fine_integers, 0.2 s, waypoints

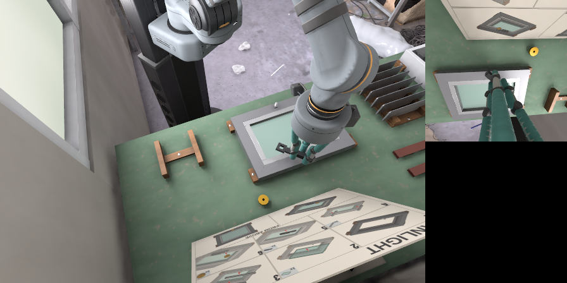R 590 -154 87, 2 0 -100, 20 -98 0, 22. Base. Camera 640 -485 661, -39 33 -86, 75 66 -9
58988,-15390,8694,-31236,-3163,-247,2188,0,0,0

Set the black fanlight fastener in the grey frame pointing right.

54418,-13290,8660,-30913,5588,-171,1125,27,32,3
